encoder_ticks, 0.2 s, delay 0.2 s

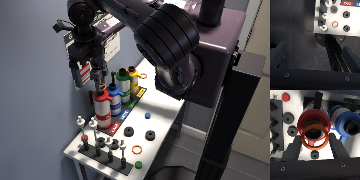R joints 94 0 -111 70 -72 12 147, 513 30 305, -1 0 -100, 23 -97 0, 53. L joints 11 142 21 124 -78 59 136, 334 296 634, 0 0 -100, 0 -100 0, 110. Torso joints 938. Base. Camera -79 767 1111, 35 -65 -67, -88 -47 0
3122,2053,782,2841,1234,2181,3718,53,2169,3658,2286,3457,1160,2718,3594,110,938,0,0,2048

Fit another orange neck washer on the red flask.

3116,2042,780,2818,1238,2179,3714,47,2169,3657,2286,3459,1160,2718,3595,110,939,0,0,2048
